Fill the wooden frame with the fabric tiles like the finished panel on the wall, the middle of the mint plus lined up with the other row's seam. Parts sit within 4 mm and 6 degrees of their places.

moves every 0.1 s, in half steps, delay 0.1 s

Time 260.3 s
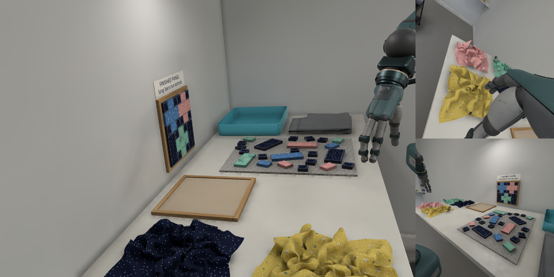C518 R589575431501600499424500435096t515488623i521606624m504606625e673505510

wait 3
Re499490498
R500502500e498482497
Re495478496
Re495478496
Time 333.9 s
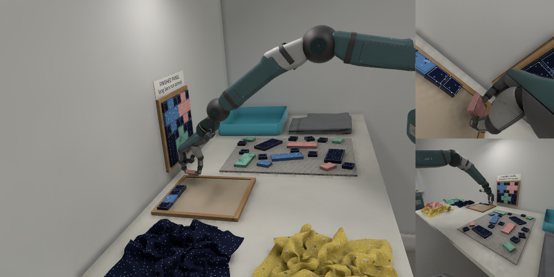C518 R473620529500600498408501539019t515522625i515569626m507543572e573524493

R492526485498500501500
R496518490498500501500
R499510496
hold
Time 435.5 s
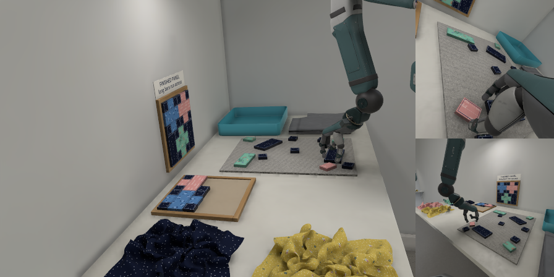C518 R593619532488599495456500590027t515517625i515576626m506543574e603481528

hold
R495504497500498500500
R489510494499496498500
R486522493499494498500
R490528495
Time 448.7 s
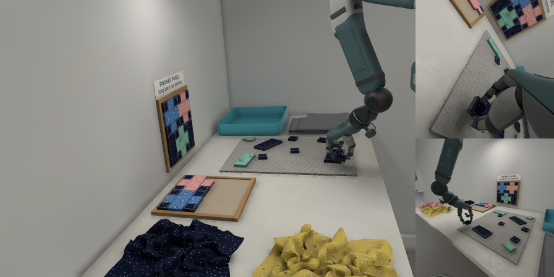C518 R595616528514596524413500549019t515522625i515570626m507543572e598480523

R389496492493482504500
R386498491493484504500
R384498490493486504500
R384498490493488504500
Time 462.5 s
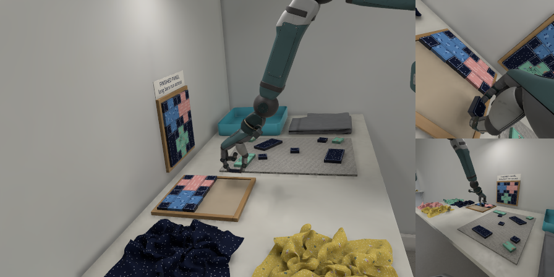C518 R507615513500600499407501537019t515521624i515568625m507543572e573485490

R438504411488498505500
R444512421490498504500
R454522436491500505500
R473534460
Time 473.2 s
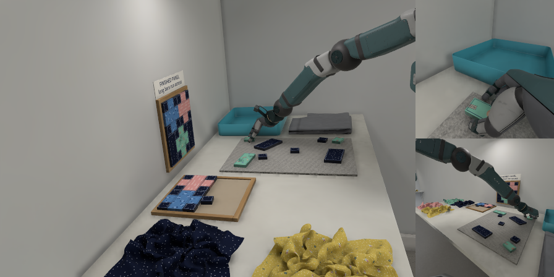C518 R534625625438578507512500599027t515517624i515576625m506543575e605535532

hold
hold
Rt500505500i500495500
hold
Rt500505500
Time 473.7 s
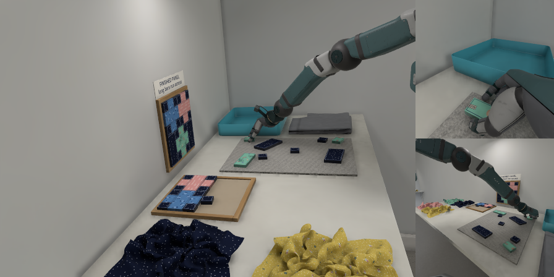C518 R534625625438578507512500599023t515521624i515573625m506543574e605535532

Rt500504500i500496500
Rt500503500i500496500
Rt500503500i500495500
Rt500501500i500499500m500500499
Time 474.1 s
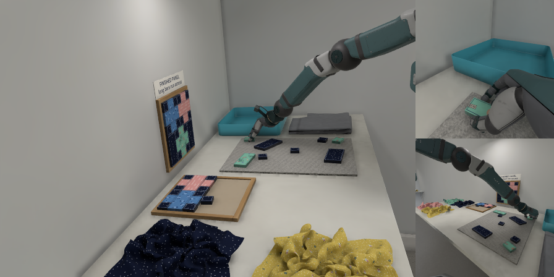C518 R534625625438578507512500599018t515523624i515570626m506543574e605535532

Rm500500498
R500494500
R500484500t500502500i500497500m500500498
R496470493502498499500
R493458477500494497500
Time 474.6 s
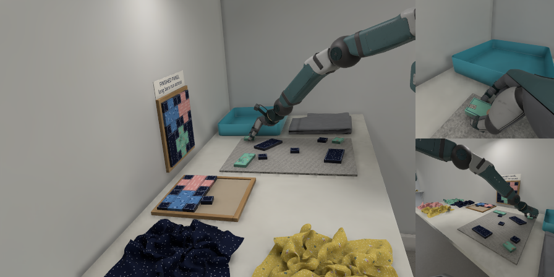C518 R534622624438578507512500599019t515523625i515570626m506543572e604529533

R483458454499490493500
R475470426499482487500i500498499
R466484404500476484500
R463492394498474483500
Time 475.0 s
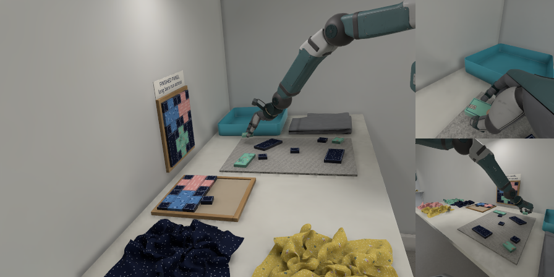C518 R530616611443582501501499600019t515523625i515570625m506543572e599512532

R460494391500472482500
R460496391501470483500
R460496391503470482500
R459498390503468482500
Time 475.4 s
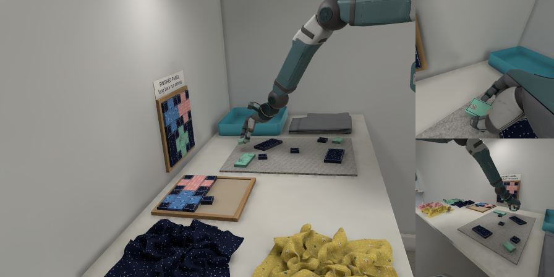C518 R523615588455589491480499598019t515523625i515570625m506543572e592501525

R459496390504466483500
R459496390504466483500
R460496391505466485500
R461496393505464485500
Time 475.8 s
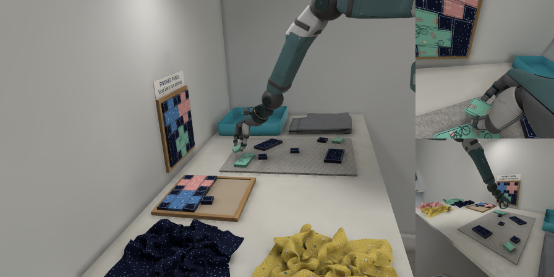C518 R516615566469594486457500590019t515523625i515570625m506543572e586494517

R460496394508464485500
R461498396509464486500
R464498399508464488500
R465496400508464488500
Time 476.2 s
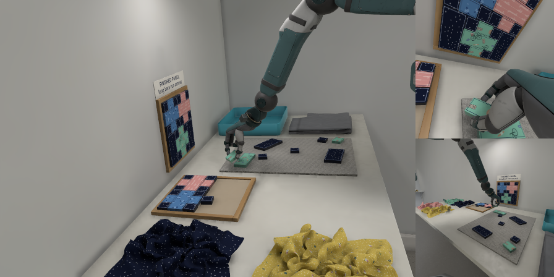C518 R509614545482597485435500576019t515523625i515570625m506543572e580490507

R467496402509464489500
R467498402511464491500
R466498404512464492500
R466496404512464492500
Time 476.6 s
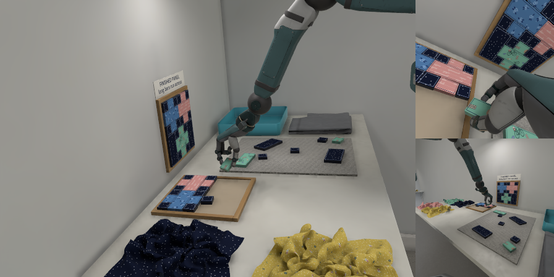C518 R503614526492599490418500557019t515523625i515570625m506543572e576488498

R469498405512464492500
R471500406512464492500
R472506410512466495500
R474516419510470496500
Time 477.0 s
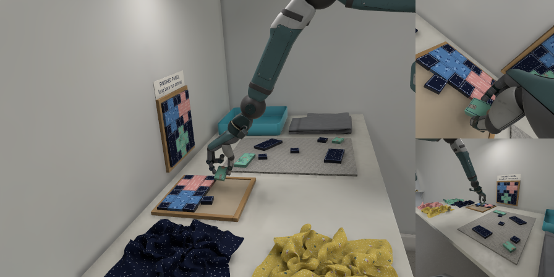C518 R497614507499600497406500534019t515523625i515570625m506543572e572487488

R481528442509478498500
R489536467504488499500
R498536491
R502528506
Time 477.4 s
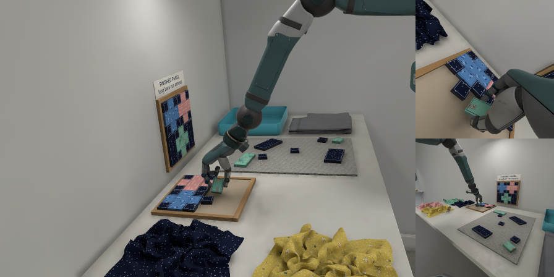C518 R495620500501600501403500524019t515523625i515570625m506543572e569493484

R503520513503500500500
R502516511
R502514509
R502510506
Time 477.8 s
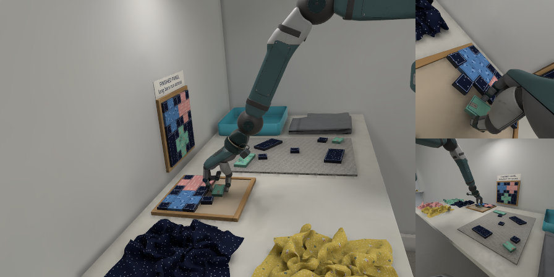C518 R495624502501600502403500523018t515523625i515570625m506543572e569497485

R501504504
hold
hold
hold
R500500500498502501500
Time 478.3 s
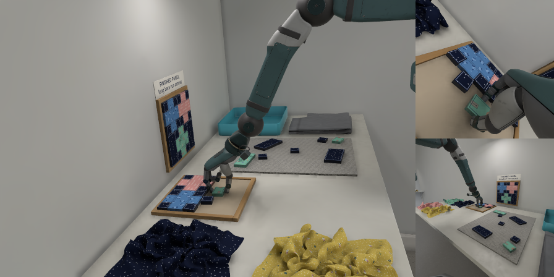C518 R496625502501600503403500524018t515523625i515570625m506543572e569497486

R500498500497504500500
R498496494496504501500
R494496487496504501500
R492498485
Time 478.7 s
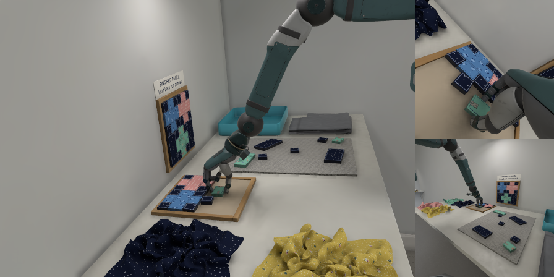C518 R495624501500600500404500526018t515523625i515570625m506543572e569497485

R495500488
R498502494
R500504497500500500500i500499500
Rt500501500
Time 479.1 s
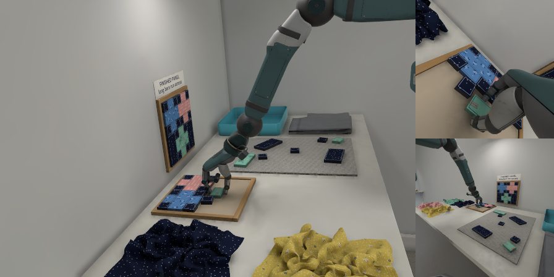C518 R494625500500600499404500526018t515523625i515570625m506543572e568497484

Rt500499500i500501500
Rt500496500i500503500
Rt500495500i500505500
Ri500503500
